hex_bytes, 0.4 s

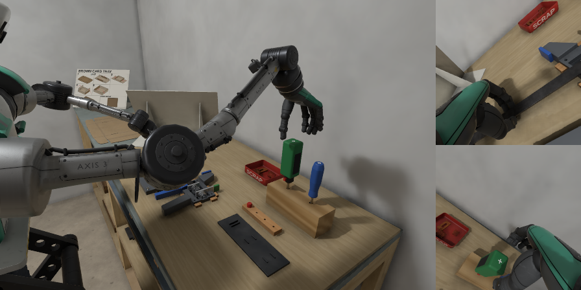R 213 242 648, 0 100 0, 84 0 54, 74, tips 15 2 124, 21 91 125, 4 92 125, -12 92 122, -28 94 108. L -182 474 898, 1 100 0, -85 1 -53, 14, tips 15 -32 123, 24 -61 125, 6 -61 125, -10 -41 58, -21 -40 53. Base. Camera 508, 0 40 92, 100 0 0

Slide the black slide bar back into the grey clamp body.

7F780D7FE81780B7FD390800800800800800800800800800800800800800800800911801809800800800FF67FD8488248097DC8138067DC8197F47F67FA7FB7F37F3800800800
